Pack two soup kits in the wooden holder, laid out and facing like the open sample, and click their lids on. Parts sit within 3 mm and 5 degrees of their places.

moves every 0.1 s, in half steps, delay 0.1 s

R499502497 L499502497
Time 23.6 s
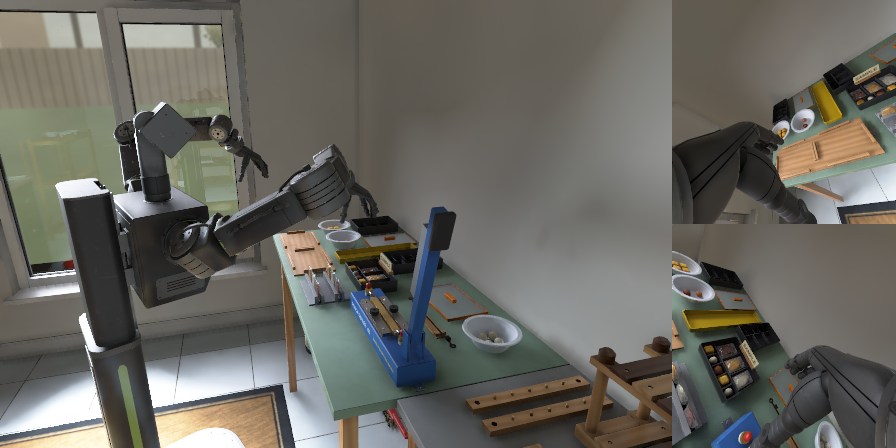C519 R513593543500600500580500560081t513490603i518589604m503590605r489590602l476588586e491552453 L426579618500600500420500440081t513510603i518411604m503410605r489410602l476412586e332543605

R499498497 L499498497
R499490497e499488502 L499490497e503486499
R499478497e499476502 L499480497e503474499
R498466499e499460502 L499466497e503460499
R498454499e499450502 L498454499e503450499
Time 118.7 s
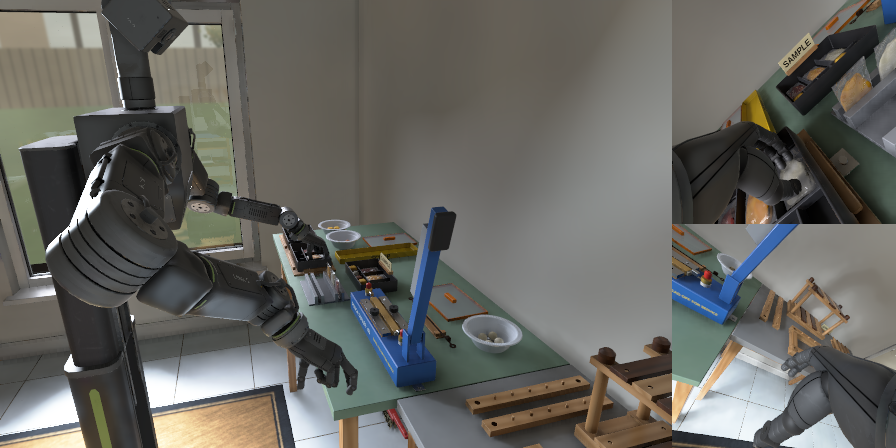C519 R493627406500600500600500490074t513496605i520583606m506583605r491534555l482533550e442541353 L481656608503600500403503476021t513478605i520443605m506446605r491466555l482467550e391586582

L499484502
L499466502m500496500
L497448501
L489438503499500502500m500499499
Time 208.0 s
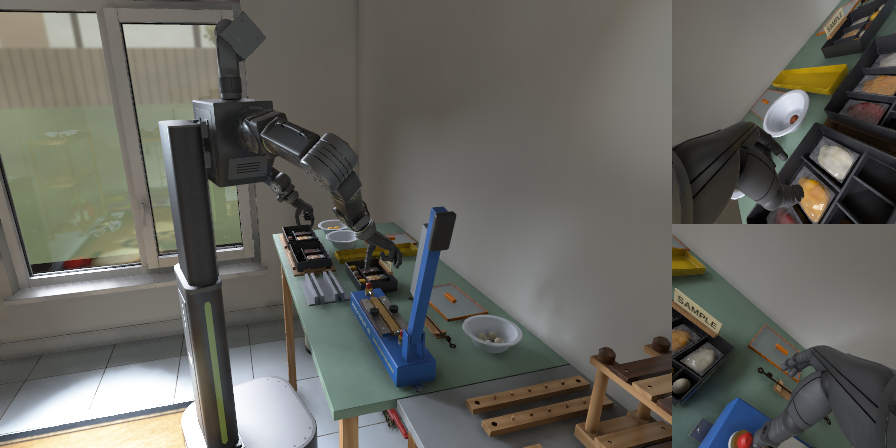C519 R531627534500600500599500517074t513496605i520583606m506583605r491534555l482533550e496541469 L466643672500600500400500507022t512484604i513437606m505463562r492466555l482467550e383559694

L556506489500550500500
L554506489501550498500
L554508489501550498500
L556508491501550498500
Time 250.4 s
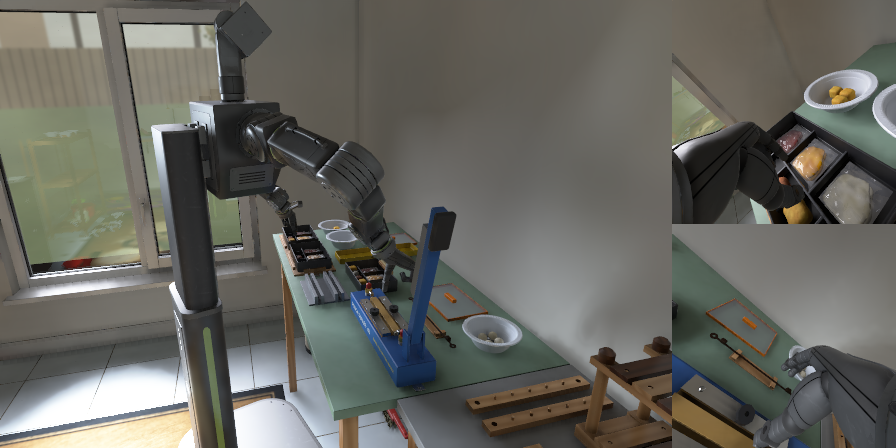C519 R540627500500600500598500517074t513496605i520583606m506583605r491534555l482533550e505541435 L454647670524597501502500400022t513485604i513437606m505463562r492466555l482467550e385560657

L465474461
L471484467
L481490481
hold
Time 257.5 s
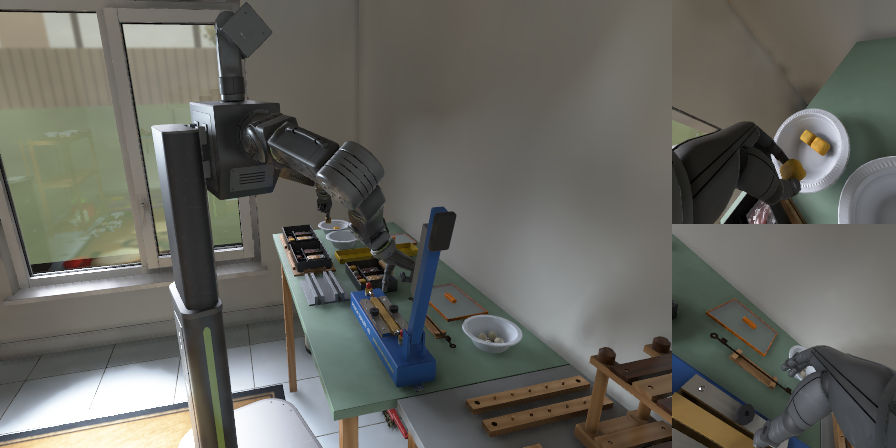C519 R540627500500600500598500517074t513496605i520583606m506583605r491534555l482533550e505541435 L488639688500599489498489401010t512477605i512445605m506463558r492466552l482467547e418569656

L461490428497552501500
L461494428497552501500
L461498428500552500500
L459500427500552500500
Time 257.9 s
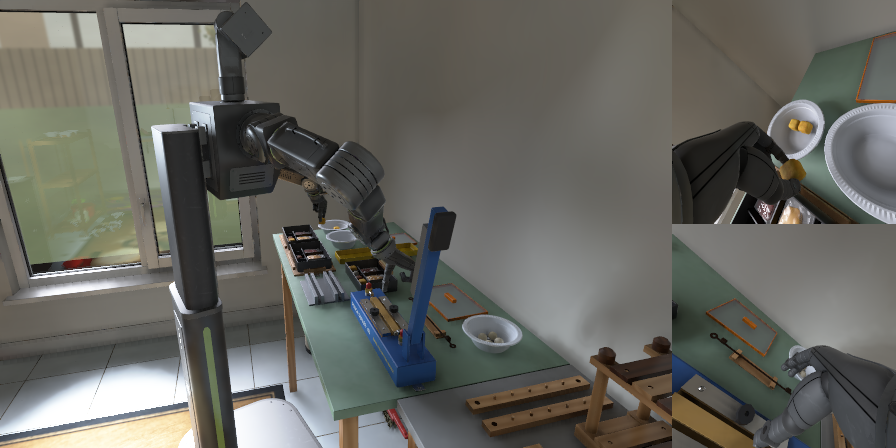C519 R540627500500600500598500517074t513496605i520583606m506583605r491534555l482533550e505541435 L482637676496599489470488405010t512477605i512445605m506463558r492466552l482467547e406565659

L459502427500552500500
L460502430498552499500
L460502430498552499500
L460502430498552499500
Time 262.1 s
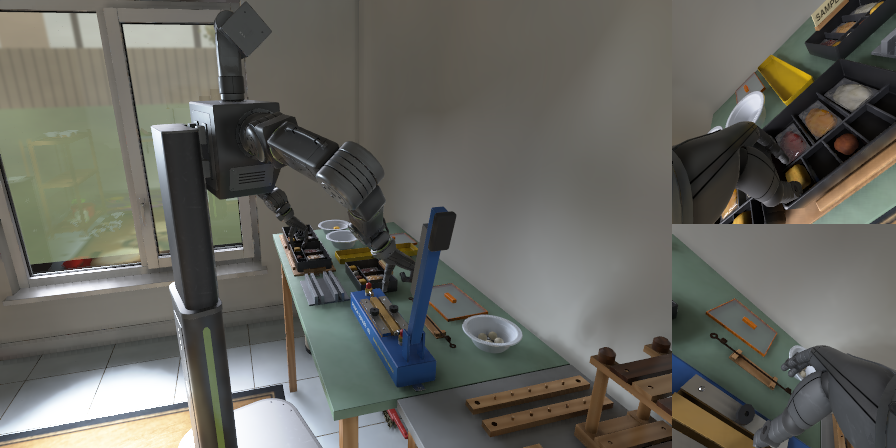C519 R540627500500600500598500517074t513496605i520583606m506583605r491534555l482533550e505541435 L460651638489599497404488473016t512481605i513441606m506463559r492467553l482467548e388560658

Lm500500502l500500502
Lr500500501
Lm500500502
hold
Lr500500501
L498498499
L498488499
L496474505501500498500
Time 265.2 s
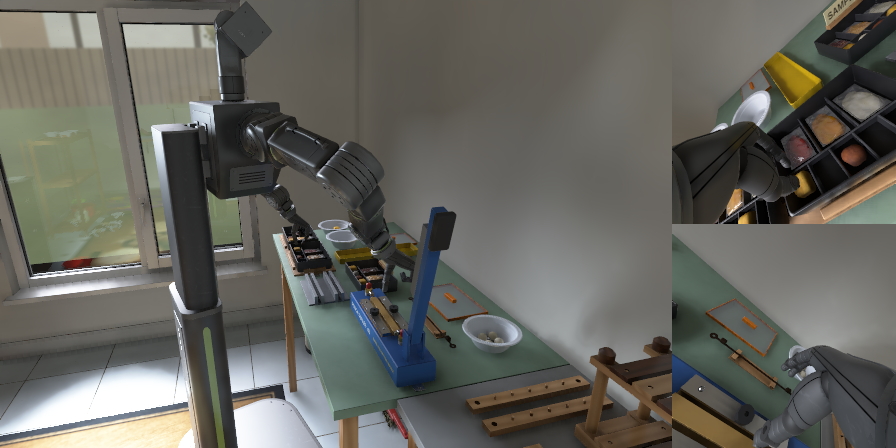C519 R540627500500600500598500517074t513496605i520583606m506583605r491534555l482533550e505541435 L462649638488599495407487466006t513474605i513448605m505463562r492466555l482467550e388560658

L498522499i500499500
L498516499
L496510501500504500500
L494506500500508500500
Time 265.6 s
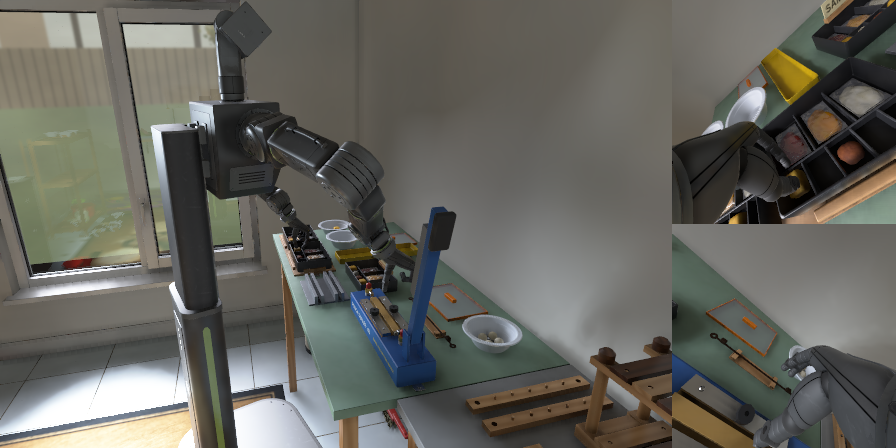C519 R540627500500600500598500517074t513496605i520583606m506583605r491534555l482533550e505541435 L462652638488599495407487466006t513474605i513448605m505463562r492466556l482467550e389563657

L491504501500512500500
L489504503500514500500
L489504503500514500500
L489504503500514500500
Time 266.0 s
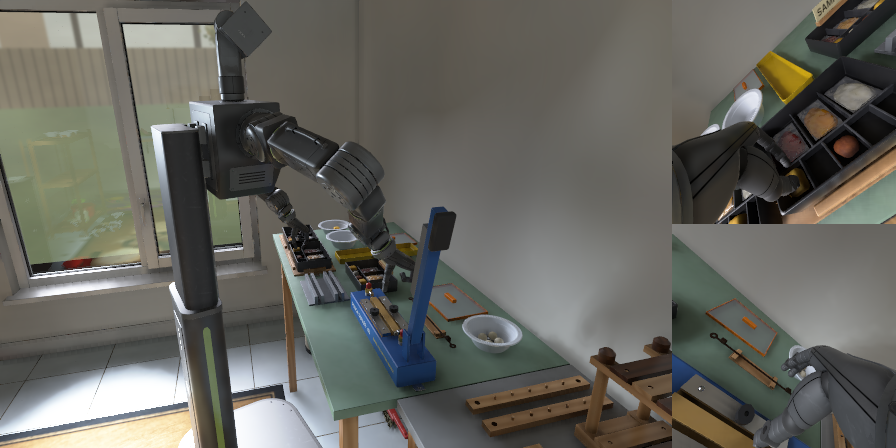C519 R540628500500600500598500517074t513496605i520583606m506583605r491534555l482533550e505541435 L461652638487599496405486472005t513473604i513448605m505463562r492466556l482467550e389562657

L489502503500514500500
L489502503500512500500
L491502501500510500500
hold
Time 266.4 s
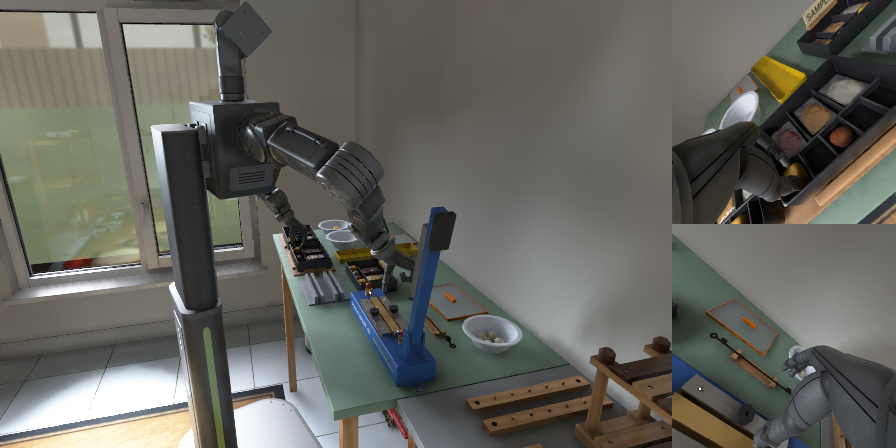C519 R540627500500600500598500517074t513496605i520583606m506583605r491534555l482533550e505541435 L459653639487599497403486479006t513474605i513448605m505463562r492466556l482467550e388560658

L496500499
L498494499
L498480499
L499466502
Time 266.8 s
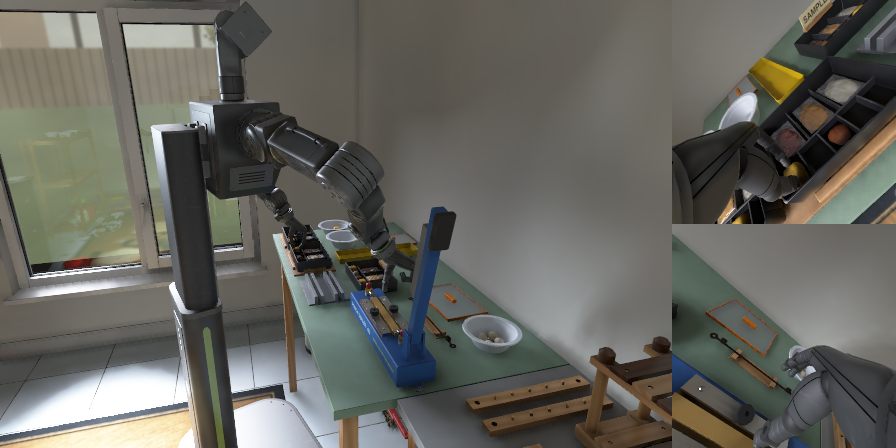C519 R540627500500600500598500517074t513496605i520583606m506583605r491534555l482533550e505541435 L459652639486599497403486481006t513474605i513448605m505463562r492466556l482467550e388560658

L504452514
L510446527
L512452534
L513464530
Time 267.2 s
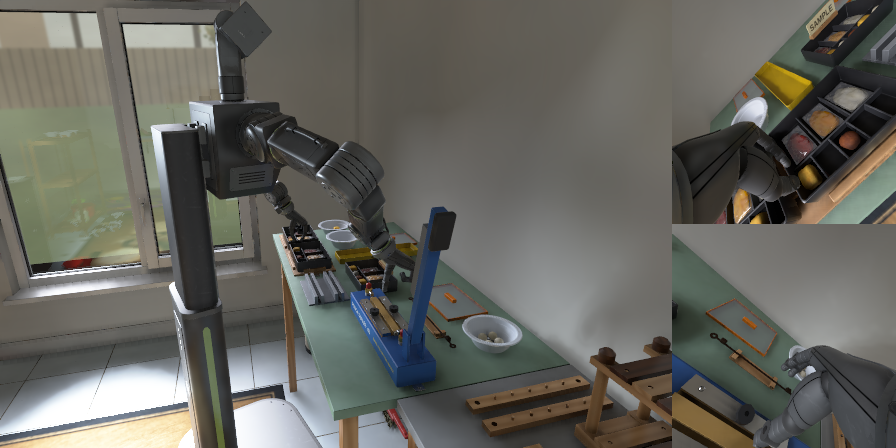C519 R540627500500600500598500517074t513496605i520583606m506583605r491534555l482533550e505541435 L460644641487599497403486481006t513474605i513448605m505463562r492466556l482467550e386555659

L508480520
hold
hold
hold
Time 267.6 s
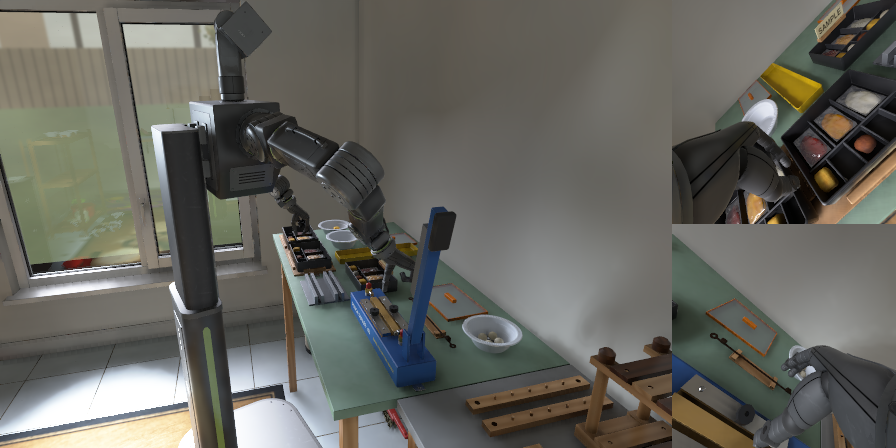C519 R540627500500600500598500517074t513496605i520583606m506583605r491534555l482533550e505541435 L462641644486599497403486481006t513474605i513448605m505463562r492466556l482467550e386552660

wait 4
L502504494501500496500t500506500i500494500
L504508487502500494500t500509500i500491500
L510512476501500490500
L513516468502500488500i499496500
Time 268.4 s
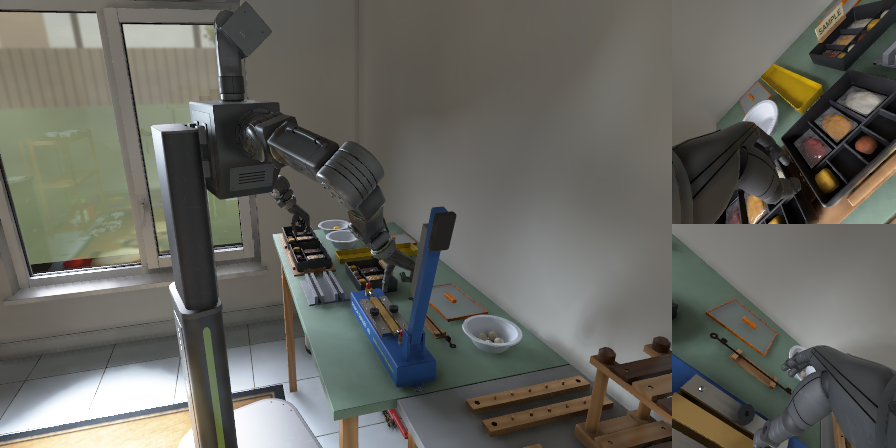C519 R540627500500600500598500517074t513496605i520583606m506583605r491534555l482533550e505541435 L462641644488599498403487481012t513478605i513443605m505463562r492466556l482467550e386552660

L518520460503500486500e510526495
L519524456503500484500e511532493
L518532458503500484500e514538490
L513540466502500488500
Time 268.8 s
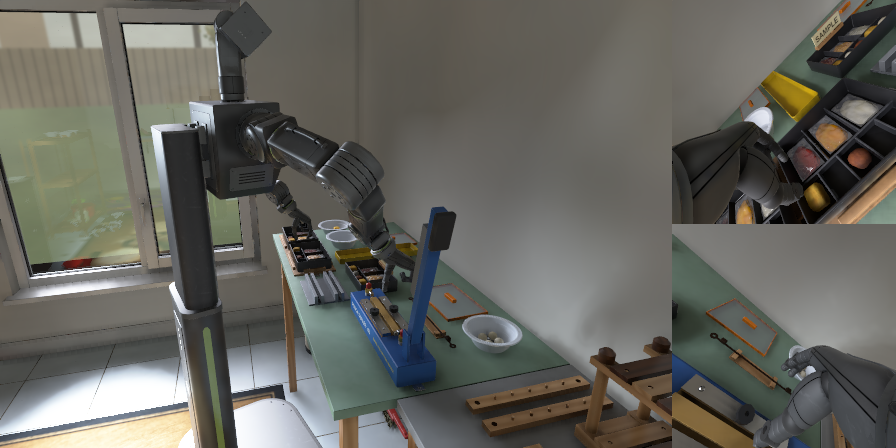C519 R540627500500600500598500517074t513496605i520583606m506583605r491534555l482533550e505541435 L465644638495600499402494481019t513482605i512439605m505463562r492466556l482467550e387557659

L507542479503500492500
L504540489
L499532496
L499524497
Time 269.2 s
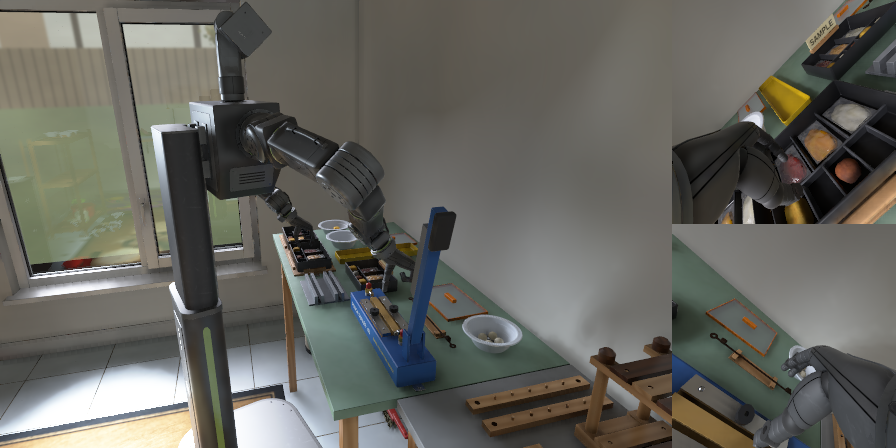C519 R540627500500600500598500517074t513496605i520583606m506583605r491534555l482533550e505541435 L467650634500600500402500481019t513483605i512439605m505463562r492466556l482467550e389563657

L497514503
L496508505
L497504508
L496502507
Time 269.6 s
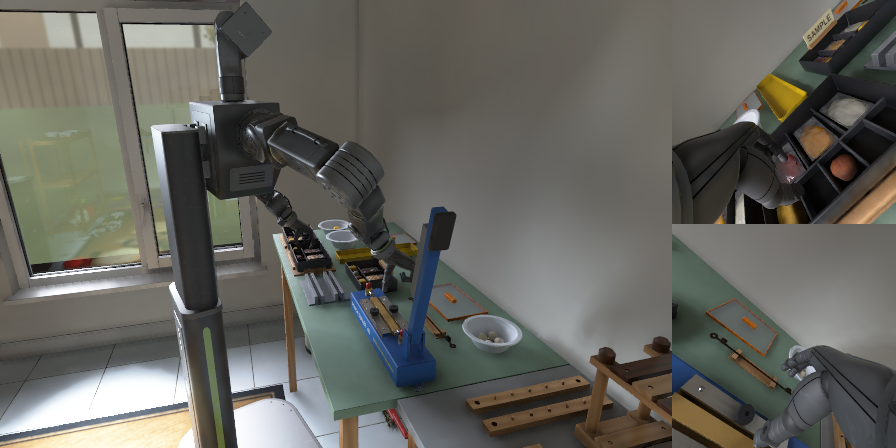C519 R540627500500600500598500517074t513496605i520583606m506583605r491534555l482533550e505541435 L467652634500600500402500481019t513483605i512439605m505463562r492466556l482467550e390565656

L497502508
L496502507
L496502507
L496502507
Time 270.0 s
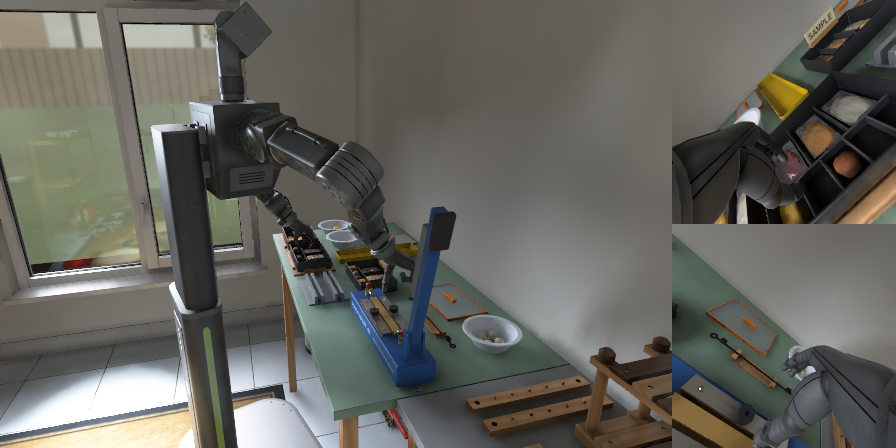C519 R540627500500600500598500517074t513496605i520583606m506583605r491534555l482533550e505541435 L467653635500600500402500481019t513483605i512439605m505463562r492466556l482467550e389564656

hold
hold
L500500500
L501496498
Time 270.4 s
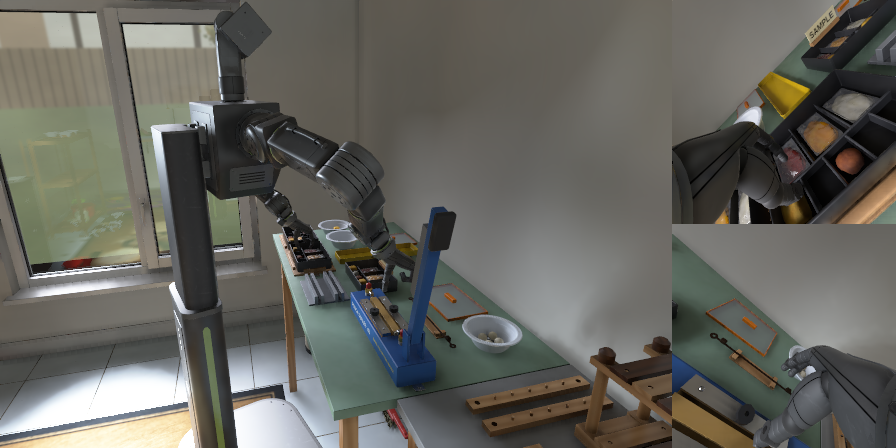C519 R540627500500600500598500517074t513496605i520583606m506583605r491534555l482533550e505541435 L466653636500600500402500481019t513483605i512439605m505463562r492466556l482467550e389564656

L499484496
L498472499
L493460508
L487452519
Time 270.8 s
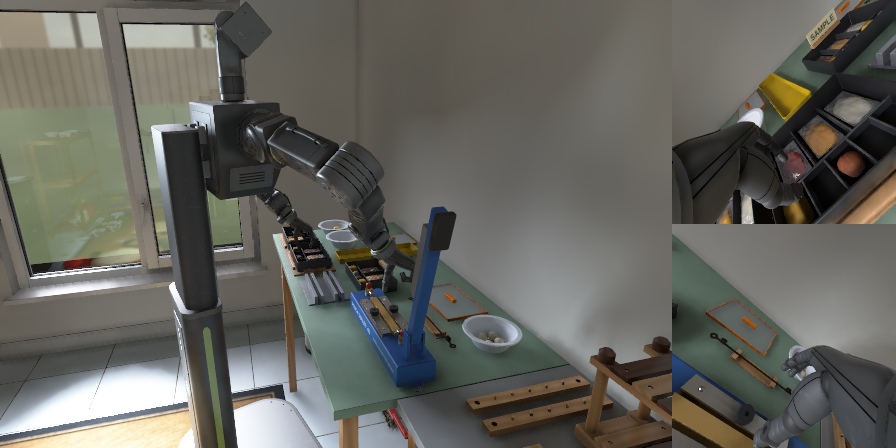C519 R540627500500600500598500517074t513496605i520583606m506583605r491534555l482533550e505541435 L467650636500600500402500481019t513483605i512439605m505463562r492466556l482467550e389563657

L480456534
L477462543
L477474543
L480482534
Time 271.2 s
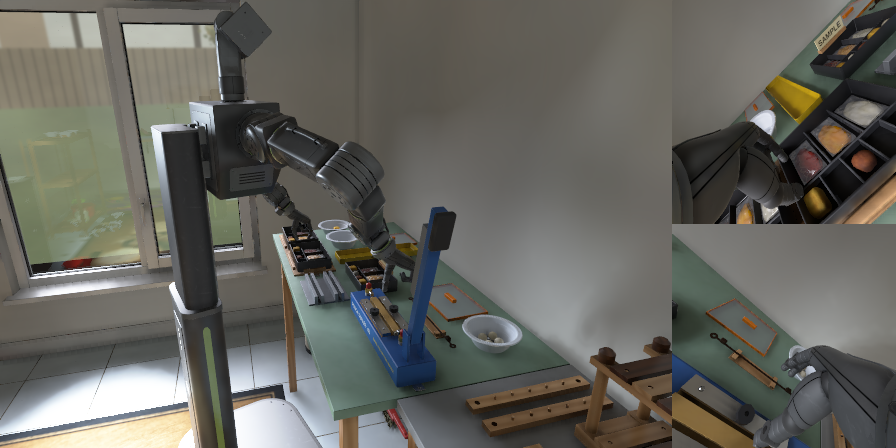C519 R540627500500600500598500517074t513496605i520583606m506583605r491534555l482533550e505541435 L465643640500600501402500481019t513483605i512439605m505463562r492466556l482467550e385556658

L487492521
hold
hold
hold
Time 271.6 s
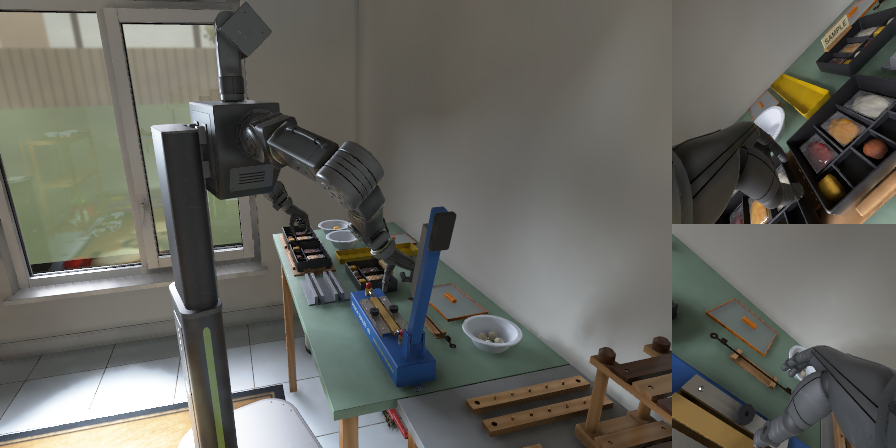C519 R540627500500600500598500517074t513496605i520583606m506583605r491534555l482533550e505541435 L462641645500600500402500481019t513483605i512439605m505463562r492466556l482467550e383552659

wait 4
L503504492500494500500
L505508485500490500500
L511512474500482500500
L513518466498476499500
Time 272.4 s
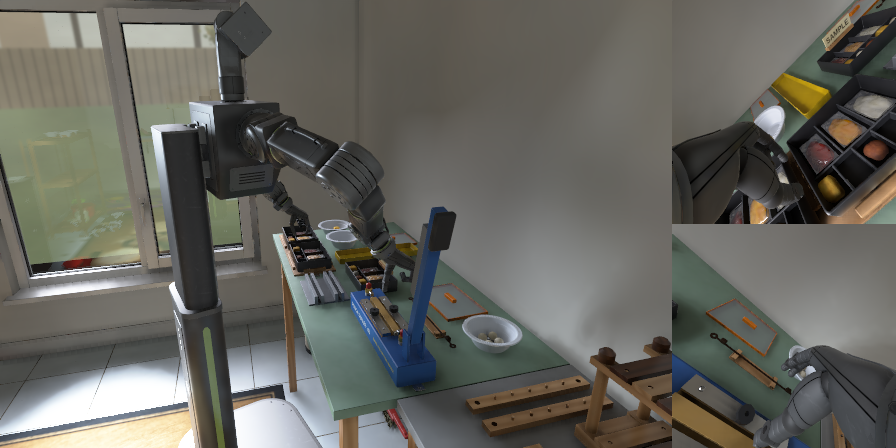C519 R540627500500600500598500517074t513496605i520583606m506583605r491534555l482533550e505541435 L463641644500600500402500479019t513483605i512439605m505463562r492466556l482467550e384552659

L518522460498470499500
L521528454500466500500
L518542460500472500500
L512552470500480500500e527552484
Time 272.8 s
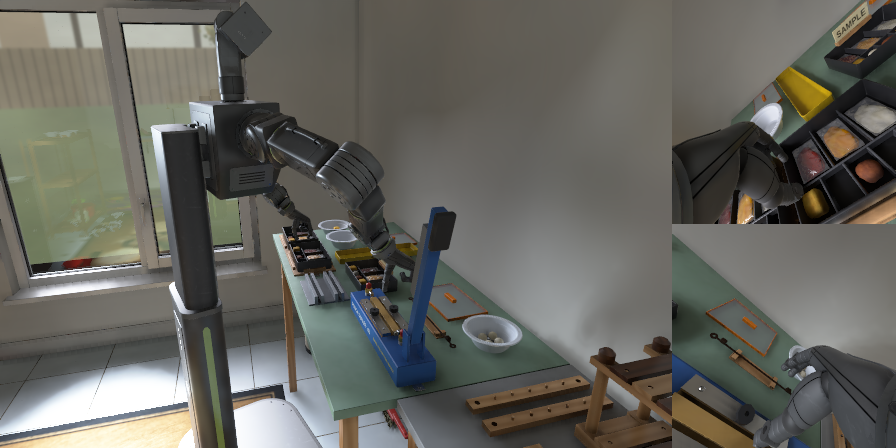C519 R540627500500600500598500517074t513496605i520583606m506583605r491534555l482533550e505541435 L465644639500600500406500465019t513483605i512439605m505463562r492466556l482467550e386560657

L506550483e521538488
L502542494500494500500
L498526499
L497514503
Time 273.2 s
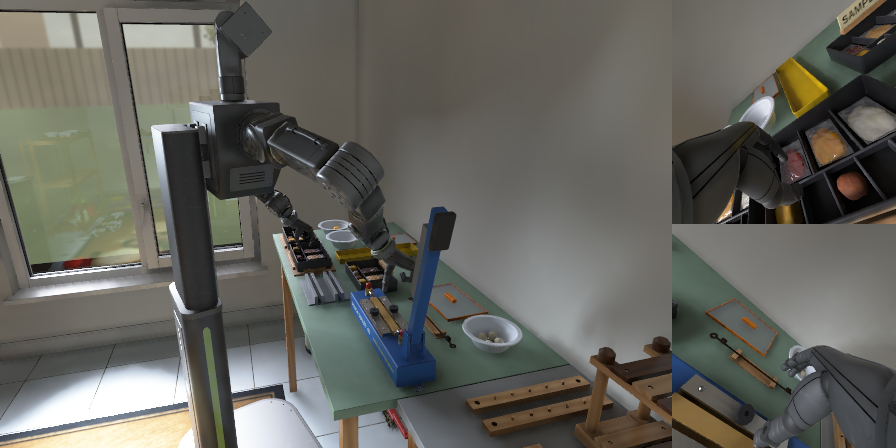C519 R540628500500600500598500517074t513496605i520583606m506583605r491534555l482533550e505541435 L467651635500600499410499456019t513483605i512439605m506463562r492466556l482467550e390567655

L496506505
L496502507
L496502507
L496502507
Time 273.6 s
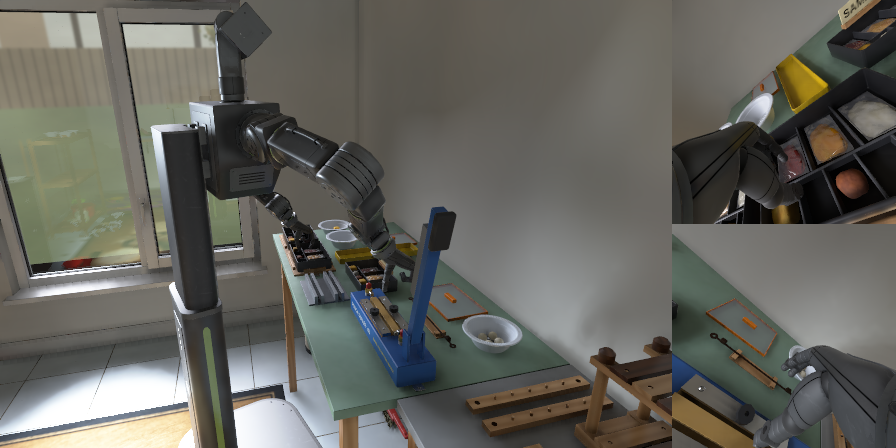C519 R540627500500600500598500517074t513496605i520583606m506583605r491534555l482533550e505541435 L467653636500600499410499456019t513483605i512439605m506463562r492466556l482467550e390568655

L496502507
L494502506
L494502506
L494502504
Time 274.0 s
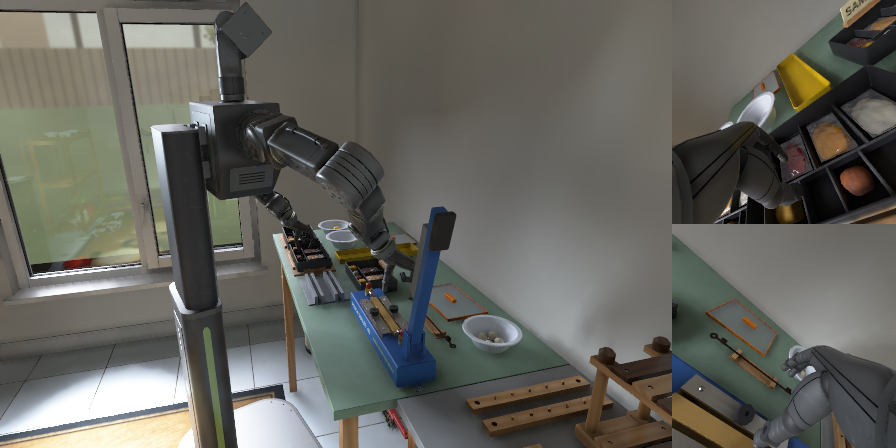C519 R540627500500600500598500517074t513496605i520583606m506583605r491534555l482533550e505541435 L466653637500600499410499456019t513483605i512439605m506463562r492466556l482467550e390567655

hold
hold
L498500499
L499496497
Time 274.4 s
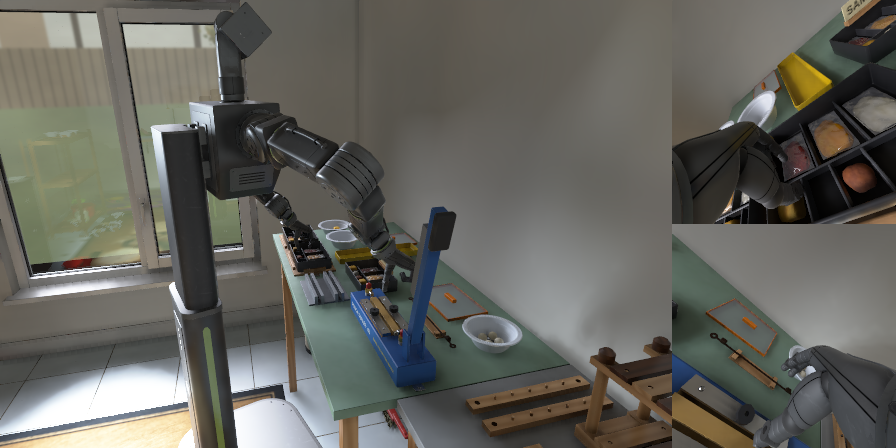C519 R540627500500600500598500517074t513496605i520583606m506583605r491534555l482533550e505541435 L466653637500600499410499456019t513483605i512439605m506463562r492466556l482467550e389567655

L499480496
L498464499
L489448515
L480442529
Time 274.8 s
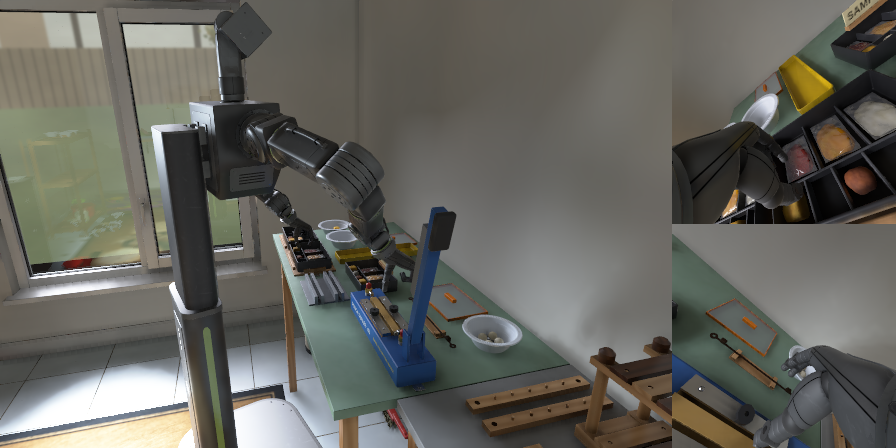C519 R540627500500600500598500517074t513496605i520583606m506583605r491534555l482533550e505541435 L466649637500600500410500456019t513483605i512439605m506463562r492466556l482467550e389566655

L475448538
L475462536
L482480523
L490492511
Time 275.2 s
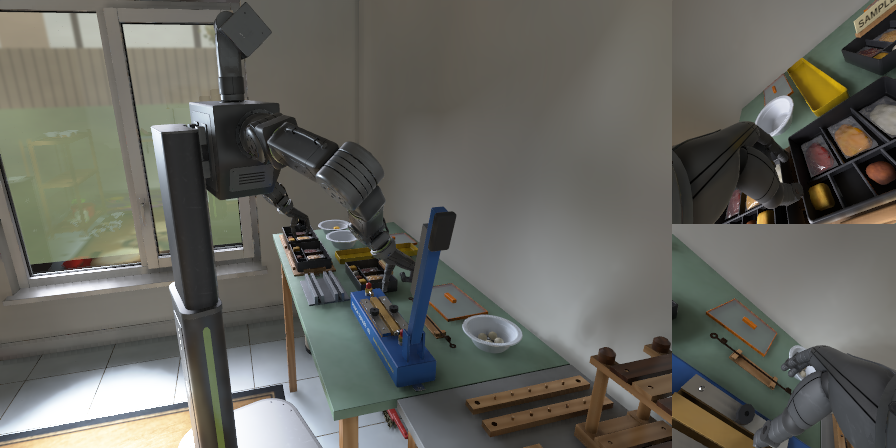C519 R540627500500600500598500517074t513496605i520583606m506583605r491534555l482533550e505541435 L463641643500600499410500456019t513483605i512439605m506463562r492466556l482467550e385557658

hold
hold
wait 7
L496504499500504500500t500494500i500504500
L495506496499506502500
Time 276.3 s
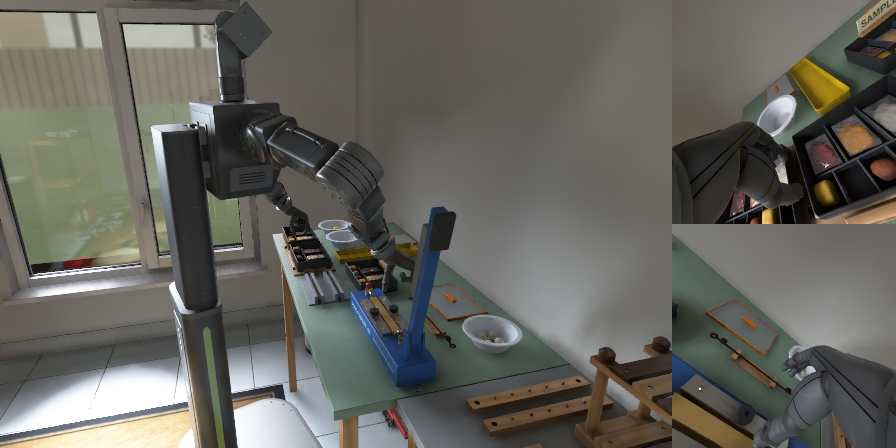C519 R540627500500600500598500517074t513496605i520583606m506583605r491534555l482533550e505541435 L462641644500600499410499456019t513483605i512439605m506463562r492466556l482467550e384555658

L494510494498510506500i500505500
L495512490497514508500t500495500i500505500
L494516487496518511500i500505500
L492520485496522511500t500498499i500503499l500500499
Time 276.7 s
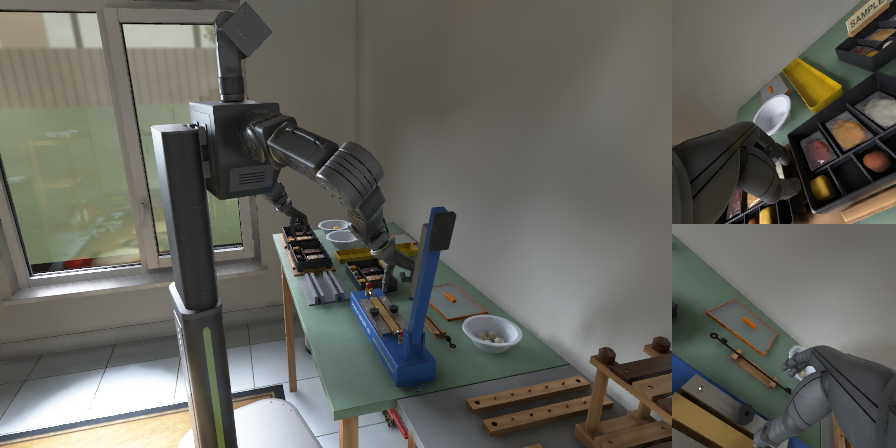C519 R540627500500600500598500517074t513496605i520583606m506583605r491534555l482533550e505541435 L461642643497600499408496461009t513476605i512445605m506463562r492466556l482467550e384555658

L491526482496522513500t500496499i501504499m500500498r500500498l500500498
L491530484496522513500t500498500i500502500m499500500r499500500l501500500
L492536487497516509500t500497500i500502500m500500499r500500499l501500499
L492540491497512508500m500500498r500500498l500500499
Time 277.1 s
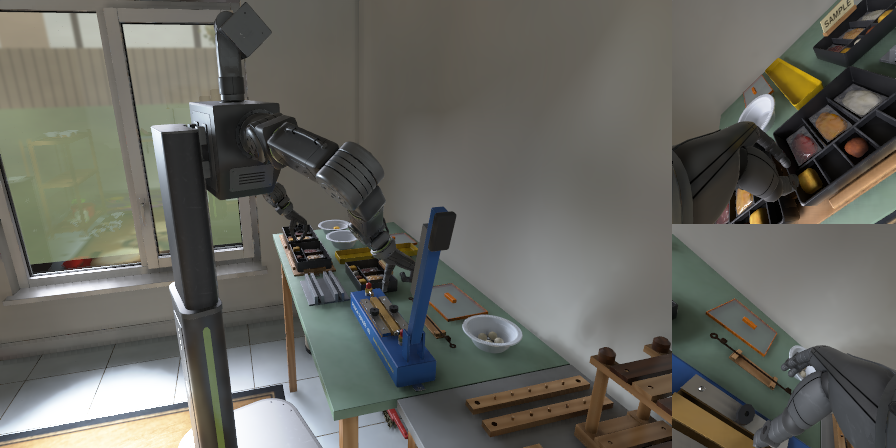C519 R540627500500600500598500517074t513496605i520583606m506583605r491534555l482533550e505541435 L460646640489599497404489473004t513472604i513449605m505463561r492466555l482467549e385556658

L496538494t500502500i500499500m500500501r500500501l500500501
L496530499l500500501
L499522497
L498516499
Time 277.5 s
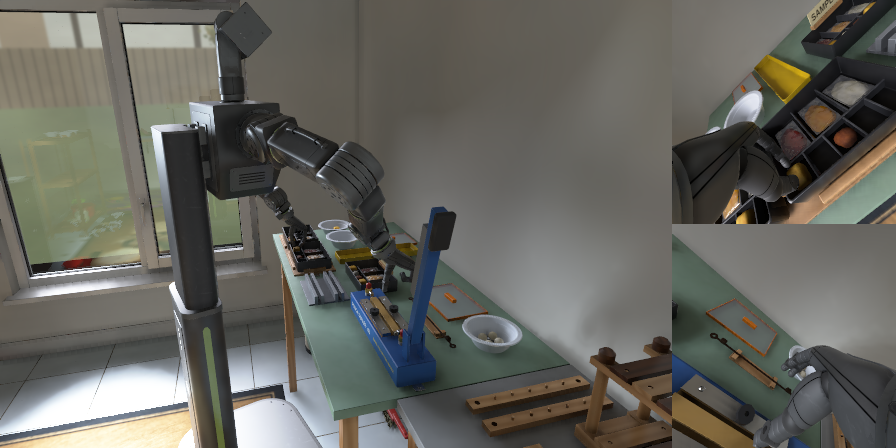C519 R540627500500600500598500517074t513496605i520583606m506583605r491534555l482533550e505541435 L459651639487599497404486476005t513473604i513448605m505463562r492466555l482467550e387559658

L499510497500498500500
L497504497
L497502495500496500500t500497500i500502500r500500499
L496502494501496498500m500500498r500500498l500500498
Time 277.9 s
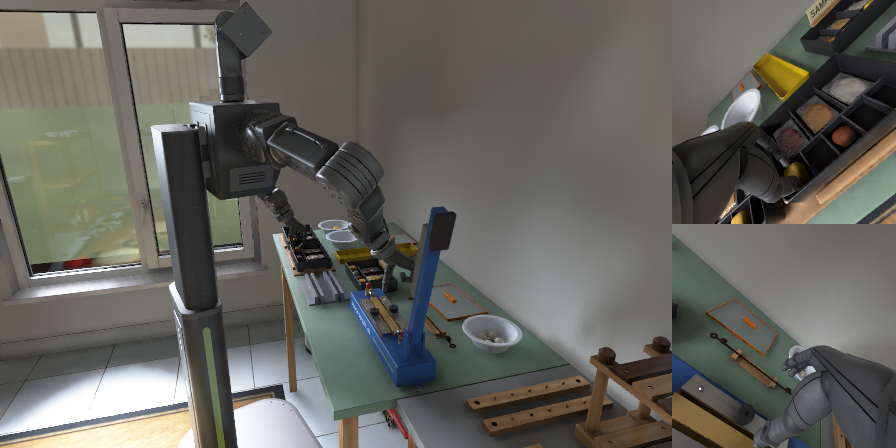C519 R540627500500600500598500517074t513496605i520583606m506583605r491534555l482533550e505541435 L459652639486599497404486476006t513474604i513448605m505463562r492466556l482467550e388560658

L497502495m500500497
Lt500497499i500503499r500500498
L498500499m500500498r500499498l500499499
L498494499i500502500
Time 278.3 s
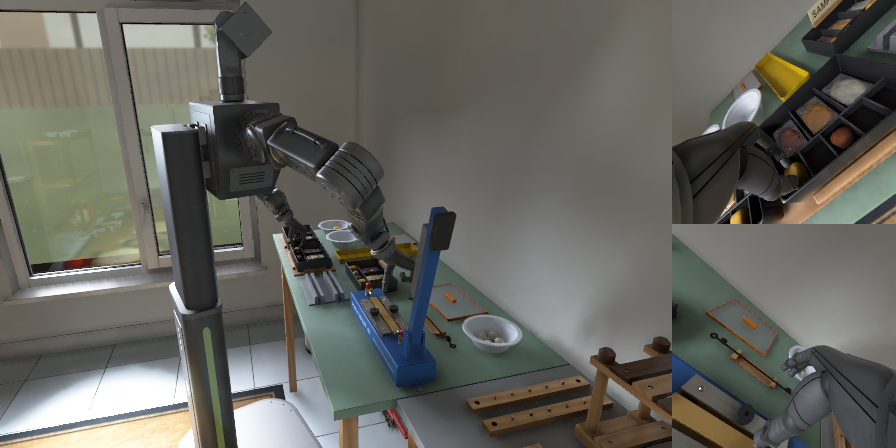C519 R540627500500600500598500517074t513496605i520583606m506583605r491534555l482533550e505541435 L459652638487599497404487474004t512472604i513449605m505463560r492466553l482467548e387561657

L498482499t500499500
L499466502t500503501i500497501m500500502r500500502l500500501
L504452514m500500502r500500502
L508454522
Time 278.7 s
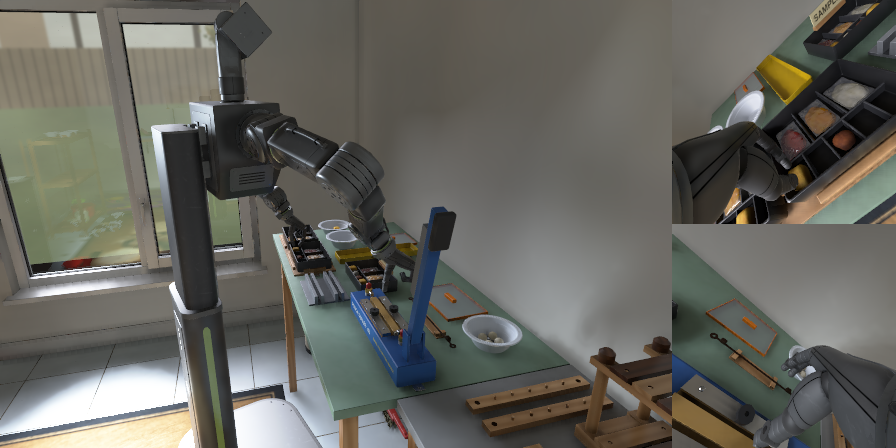C519 R540627500500600500598500517074t513496605i520583606m506583605r491534555l482533550e505541435 L459649639487599497404487474003t512472604i513449605m505463560r492466553l482466548e387559658

L506468519m500500502r500500501l500500501
hold
hold
Lr500501501
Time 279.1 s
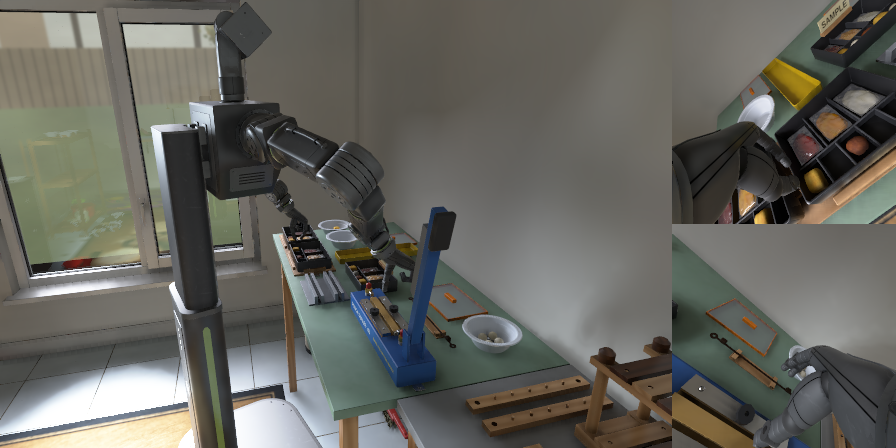C519 R540627500500600500598500517074t513496605i520583606m506583605r491534555l482533550e505541435 L460644641487599497404487474006t512474605i513447606m505463562r492466555l481466549e386555659

hold
L498494499
L499482504l501501501
L503480511
L506486519499500502500
L506494519
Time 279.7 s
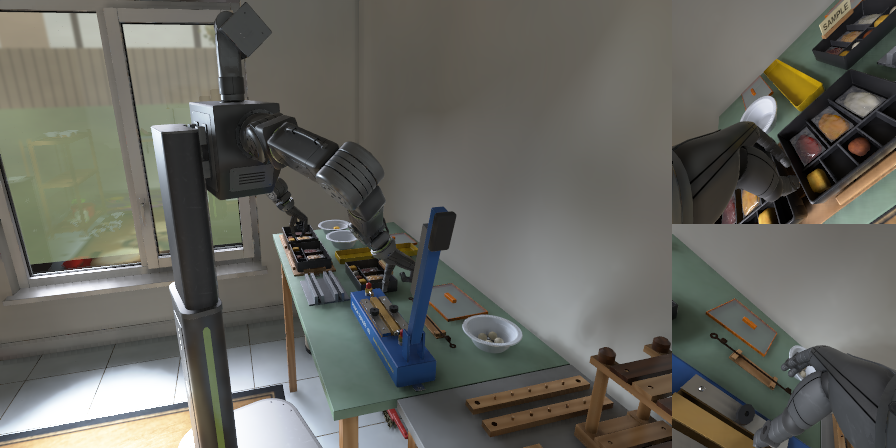C519 R540627500500600500598500517074t513496605i520583606m506583605r491534555l482533550e505541435 L460641642487599497404487474006t513474605i513447606m505463562r492467556l482467550e385553659

hold
hold
hold
hold
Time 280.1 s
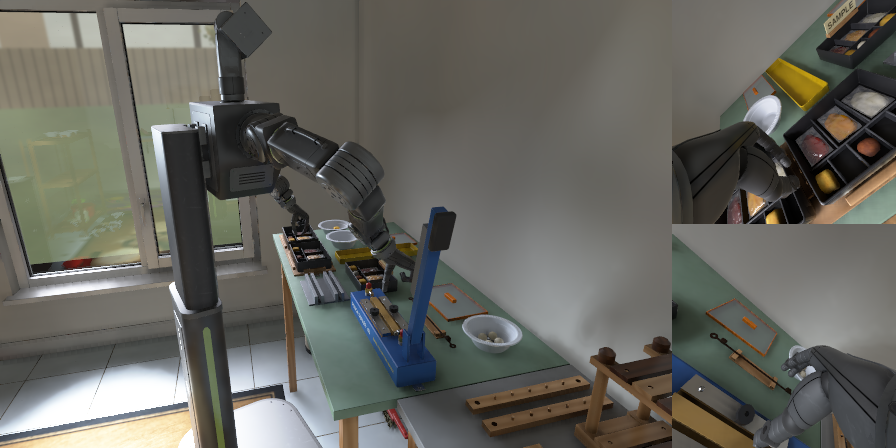C519 R540627500500600500598500517074t513496605i520583606m506583605r491534555l482533550e505541435 L461640644486599496404486474006t513474605i513447606m505463562r492467556l482467550e385553660

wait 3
L497510491500502500500
L493518483500506500500
L489530471500512500500
L487538464501514498500
L487546468501512498500
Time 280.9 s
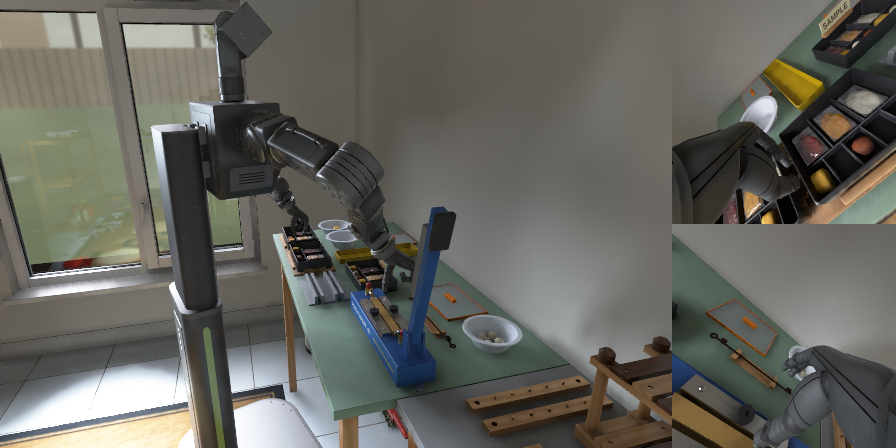C519 R540627500500600500598500517074t513496605i520583606m506583605r491534555l482533550e505541435 L461642642486599497404486477006t513474605i513447606m505463562r492467556l482467550e386554659

L491548478500508500500
L494544487
L497534495500502500500
L499524497
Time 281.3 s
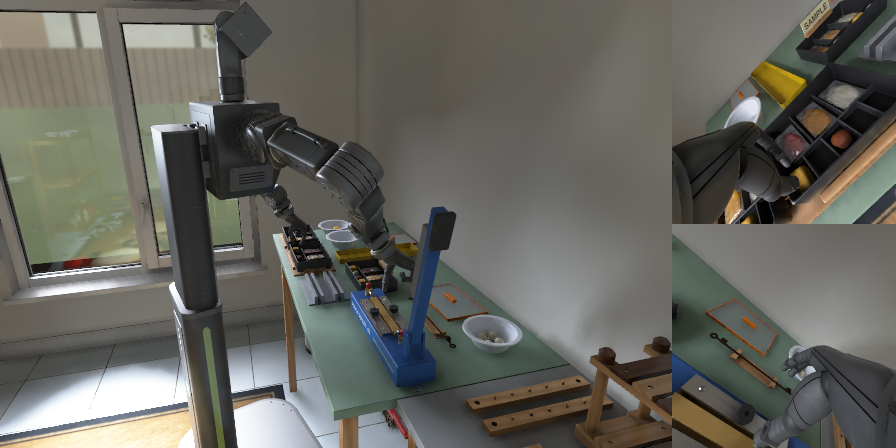C519 R540627500500600500598500517074t513496605i520583606m506583605r491534555l482533550e505541435 L459649638486599498403486482006t513474605i513447606m505463562r492467556l482467550e387558658

L498516499
L497510501500492500500
L497506501500484500500
L497504501500478500500
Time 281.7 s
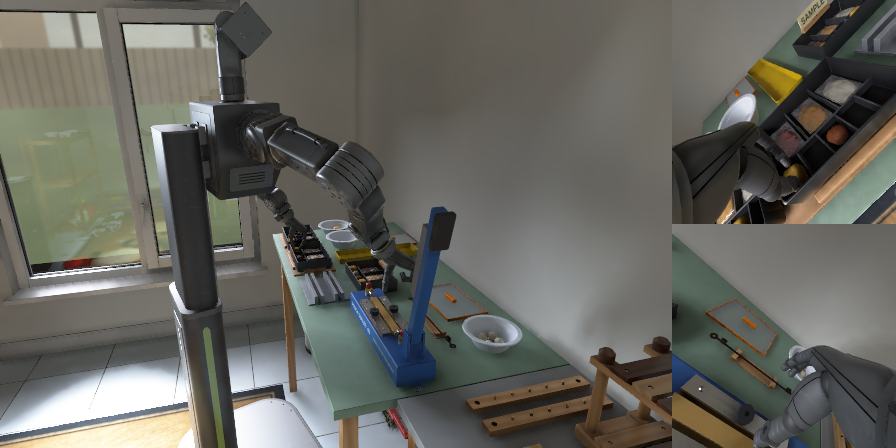C519 R540627500500600500598500517074t513496605i520583606m506583605r491534555l482533550e505541435 L459652638486599498403486482006t512474605i513447606m505463562r492467556l482467550e387560657

L497502501500478500500
L498502499501484498500
L498502499
L498500499
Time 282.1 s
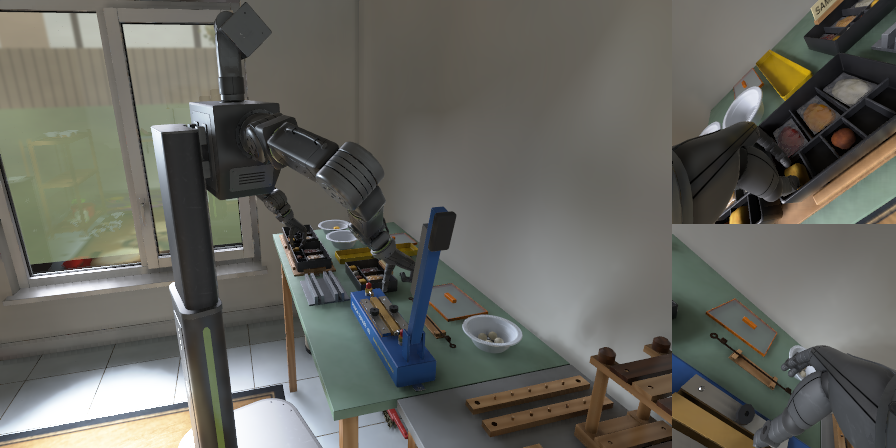C519 R540627500500600500598500517074t513496605i520583606m506583605r491534555l482533550e505541435 L459652638487599496405486471006t512474605i513447606m505463562r492467556l482467550e387562657

L498496499500498500500
L498484499
L497470501
L499456504
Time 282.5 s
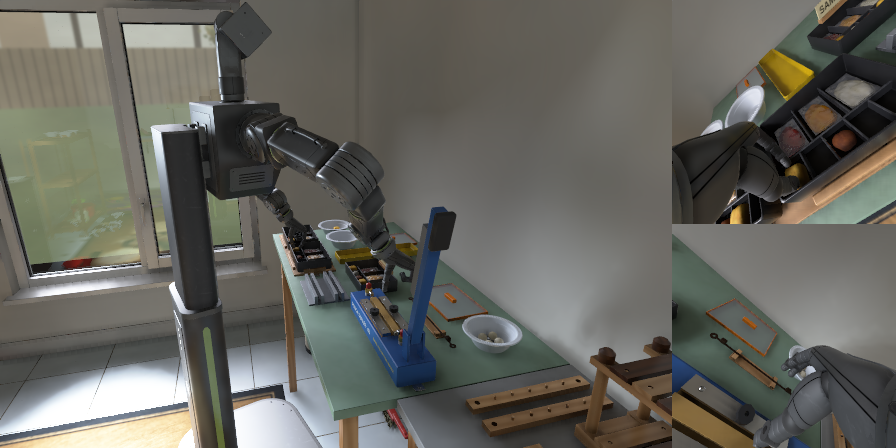C519 R540627500500600500598500517074t513496605i520583606m506583605r491534555l482533550e505541435 L459652638487599496406486469006t512474605i513447606m505463562r492467556l482467550e387561657

L499448508
L501452511
L500460513
L499476508
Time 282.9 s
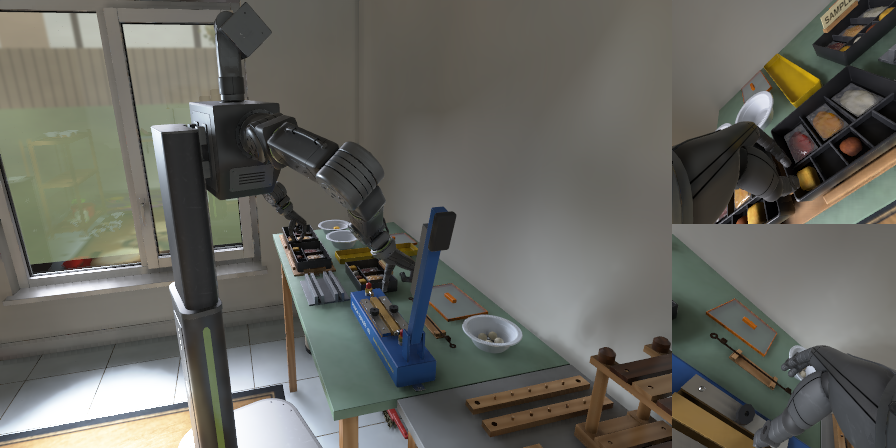C519 R540627500500600500598500517074t513496605i520583606m506583605r491534555l482533550e505541435 L459644639487599496406486469006t512474605i513447606m505463562r492467556l482467550e385556658

hold
hold
hold
hold
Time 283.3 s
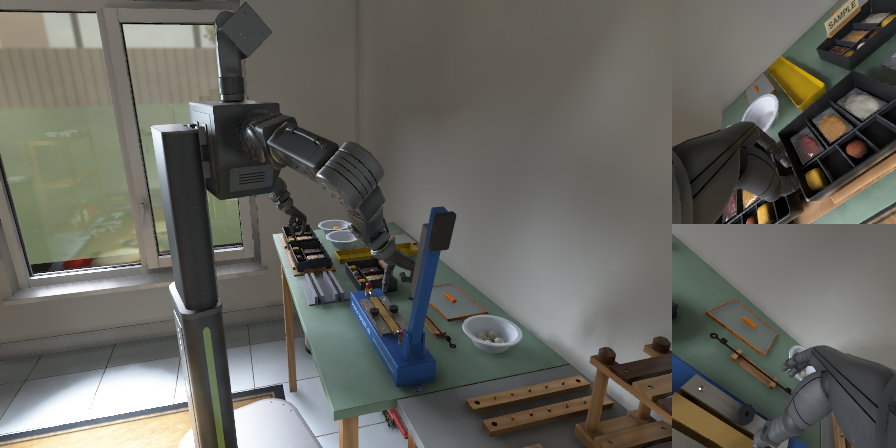C519 R540627500500600500598500517074t513496605i520583606m506583605r491534555l482533550e505541435 L459641641487599496406486469006t512474605i513447606m505463562r492467556l482467550e384554659

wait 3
L496502499501500498500t500505500i499495500
L496504499501500496500t500511500i499489500
L494506498503500492500t500515500i499485500
L492508497504500489500t500512500
L491510497505500485500
